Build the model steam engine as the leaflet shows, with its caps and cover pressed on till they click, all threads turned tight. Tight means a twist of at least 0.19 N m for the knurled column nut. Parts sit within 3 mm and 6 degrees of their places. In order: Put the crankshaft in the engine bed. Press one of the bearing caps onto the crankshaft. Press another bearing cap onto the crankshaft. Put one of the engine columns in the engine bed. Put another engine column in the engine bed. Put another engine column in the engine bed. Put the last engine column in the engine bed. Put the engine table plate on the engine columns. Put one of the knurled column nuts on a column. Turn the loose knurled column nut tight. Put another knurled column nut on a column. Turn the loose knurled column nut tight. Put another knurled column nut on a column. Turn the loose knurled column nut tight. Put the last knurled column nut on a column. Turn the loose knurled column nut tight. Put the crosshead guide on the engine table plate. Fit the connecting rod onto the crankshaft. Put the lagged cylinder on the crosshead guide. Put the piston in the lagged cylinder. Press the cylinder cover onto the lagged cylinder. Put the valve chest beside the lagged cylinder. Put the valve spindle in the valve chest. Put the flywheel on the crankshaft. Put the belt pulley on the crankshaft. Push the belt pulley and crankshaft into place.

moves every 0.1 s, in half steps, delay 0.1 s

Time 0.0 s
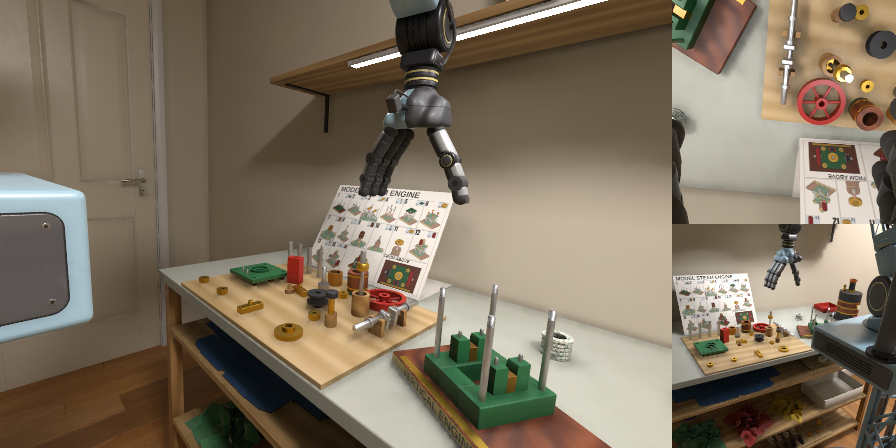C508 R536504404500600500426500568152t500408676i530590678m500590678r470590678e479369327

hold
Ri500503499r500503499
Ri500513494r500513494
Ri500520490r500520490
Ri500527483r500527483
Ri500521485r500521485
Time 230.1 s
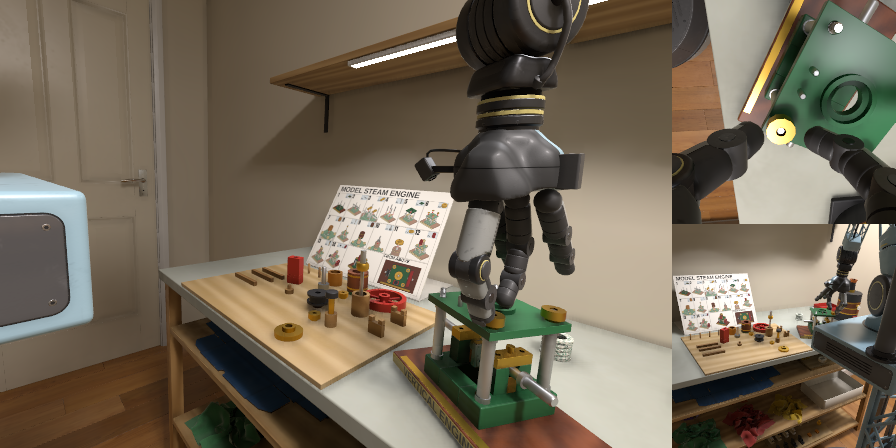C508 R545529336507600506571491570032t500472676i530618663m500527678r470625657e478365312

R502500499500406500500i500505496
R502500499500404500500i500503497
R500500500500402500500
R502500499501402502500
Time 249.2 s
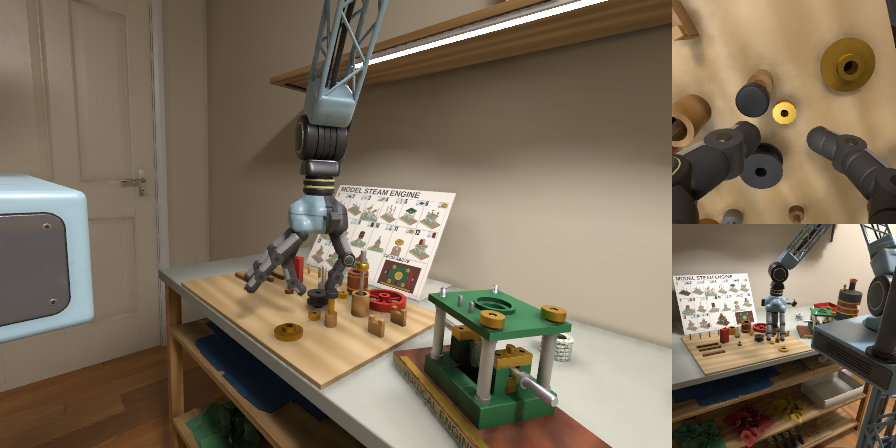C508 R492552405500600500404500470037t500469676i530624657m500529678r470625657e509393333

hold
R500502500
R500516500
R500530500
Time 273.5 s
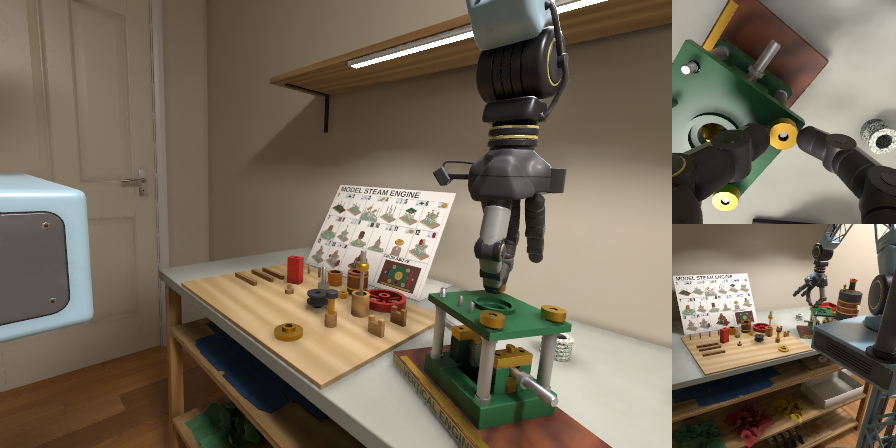C508 R560531364502600503556496583021t500476674i530626655m500520677r470620661e497376314

R500502500500402500500
R500502500500402500500
R502500499500404500500m500497499
R499500498500404500500
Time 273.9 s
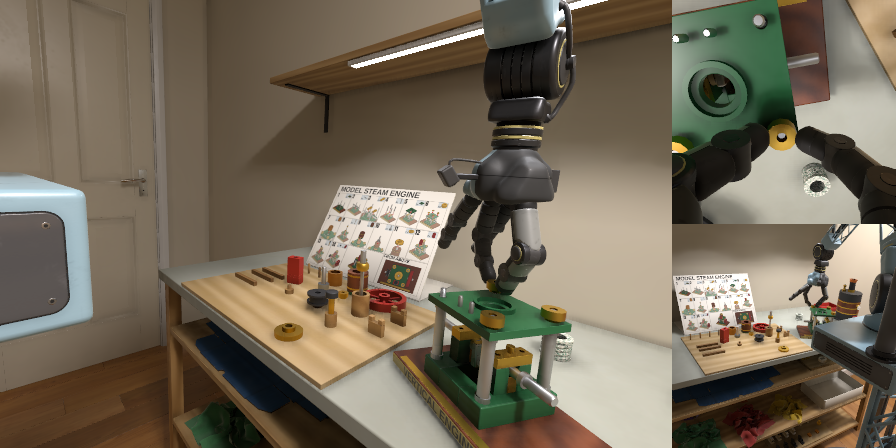C508 R560531364500600504485496599020t500476674i530626655m500519677r470620661e502379304

R500502500500402500500
R500502500501400502500e534532452
R499500498501398502500
R500502500500400500500
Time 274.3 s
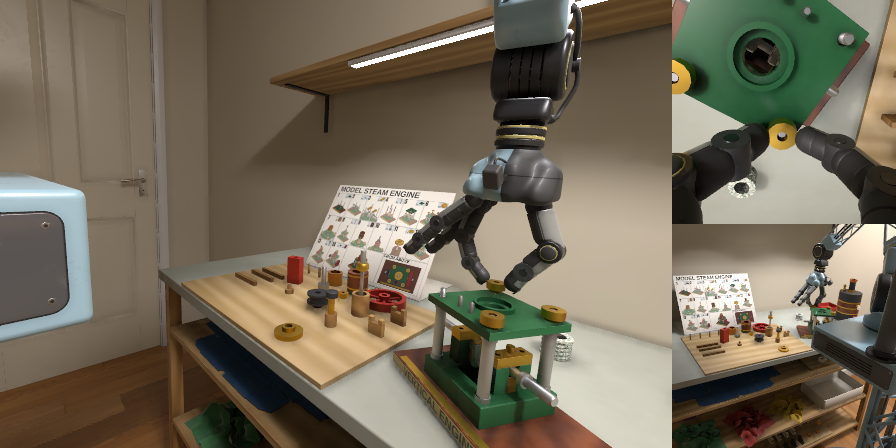C508 R559531364497600503423495563020t500476674i530626655m500519677r470620661e508385294

R500502500500402500500
R500504500500410500500
R500506500500418500500e525530470
R500504500500446500500
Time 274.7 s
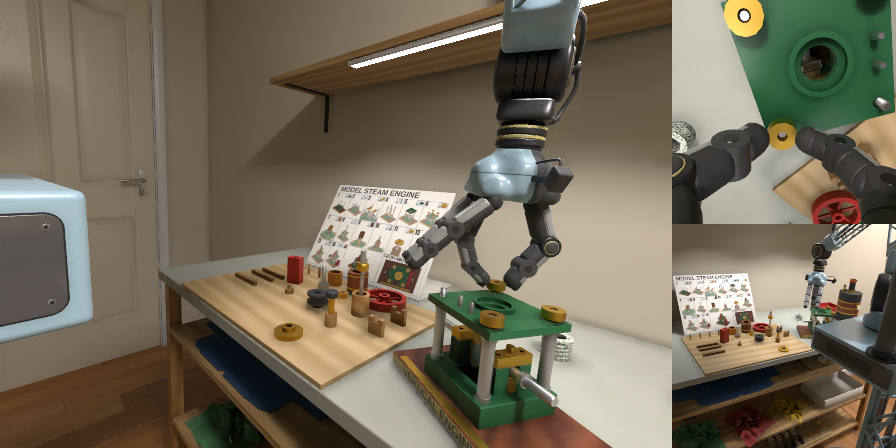C508 R559531364495600500400495496020t500476674i530626655m500519677r470620661e514391286

R500504500500478500500
hold
R500504500
Rt500501502m500495502r500504496
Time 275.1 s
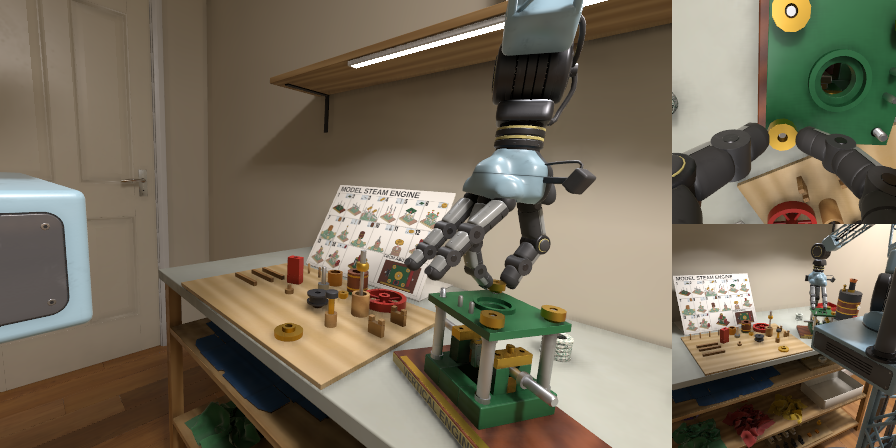C508 R559532364496600499404496471020t500476674i530626655m500520677r470620661e516393283

Rt500502504m500482494r500506495
Rt500504504
Rt500506503
Rt500508500
Rt500510497
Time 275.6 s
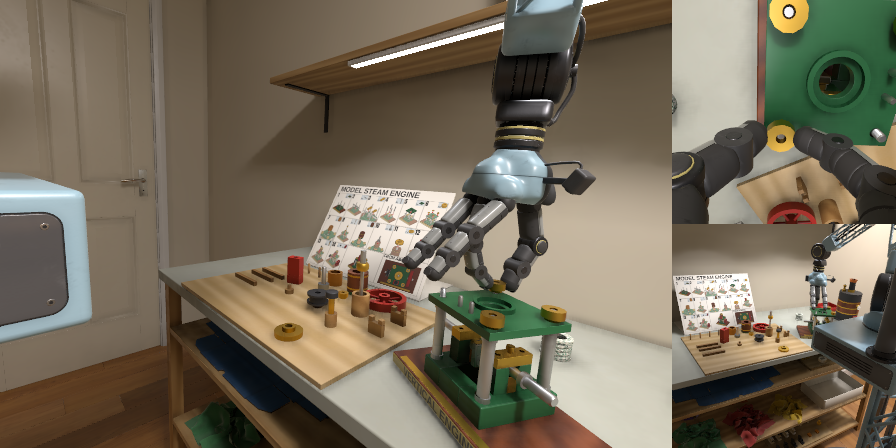C508 R559532364495600499404495471019t500475679i530626655m500518677r470624658e516393283

Rt500511493
hold
hold
hold
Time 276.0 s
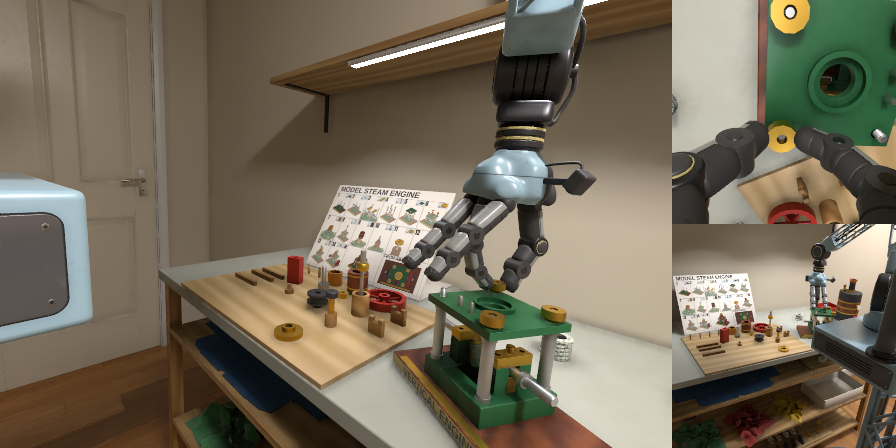C508 R559532364495600499404495471019t500476677i530626655m500518677r470624657e516394283

hold
R501500502500532500500
R501500502500566500500
R501500502499588498500
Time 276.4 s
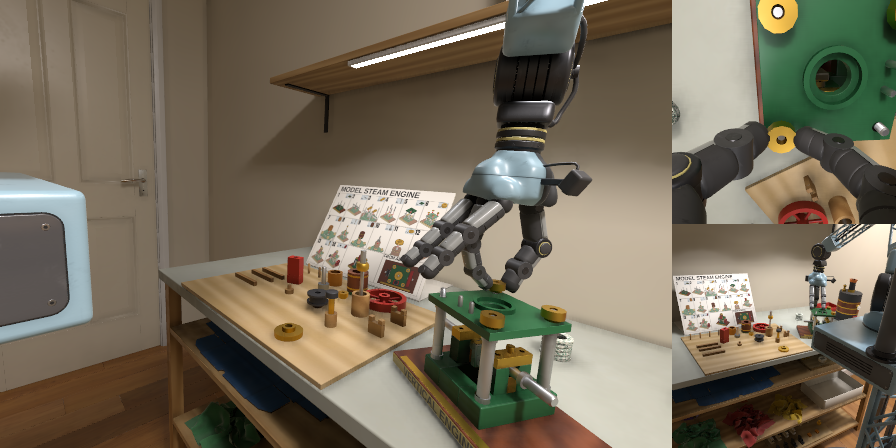C508 R559532364495600500401495486019t500476676i530626655m500518677r470624657e516393284

R503500501499596498500
R503500501500602500500
R503500501500604500500e475472537
R502500499499604498500
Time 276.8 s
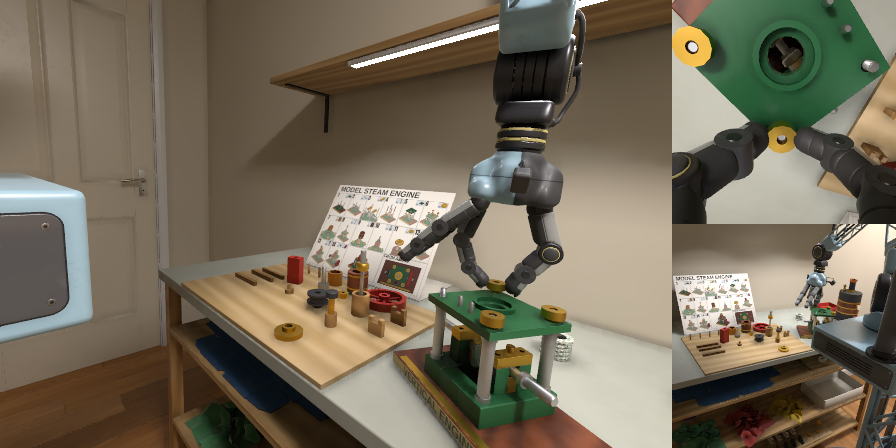C508 R559532364496600503415495553019t500476676i530626655m500518677r470624657e511387292

R502500499499602498500
R502500499500600500500
R502500499500600500500
R501500497500600500500
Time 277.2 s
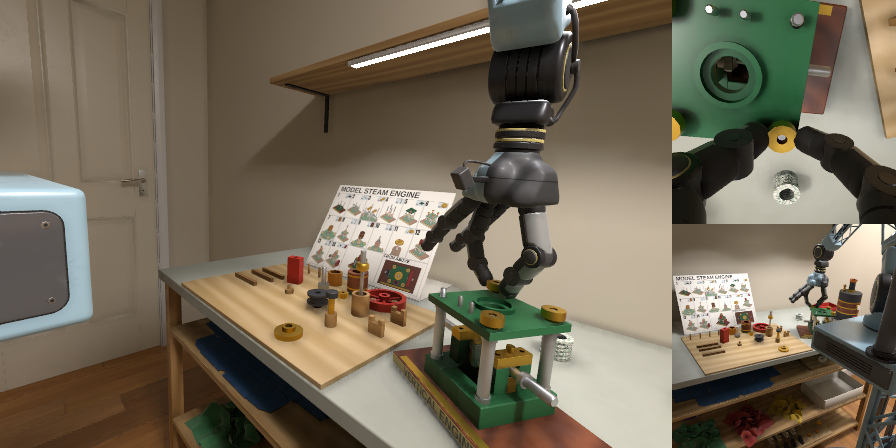C508 R559532364498600505474495596019t500477676i530626655m500518677r470624657e505381301

R499500498499600498500
R499500498500598500500
R499498498498598501500
R499500498498598501500
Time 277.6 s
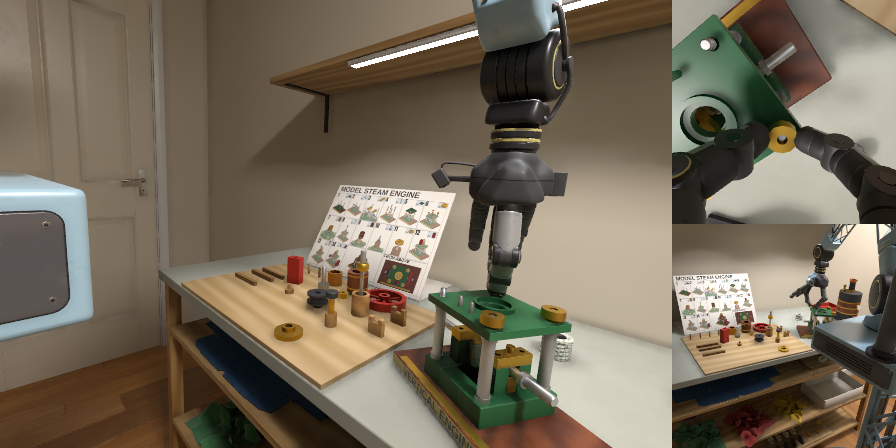C508 R560532364502600505546495589019t500477676i530626655m500518677r470624657e499377311

R499500498498598501500e474492545
R499498498500598500500
R499500498500600500500
R497500499497600499500
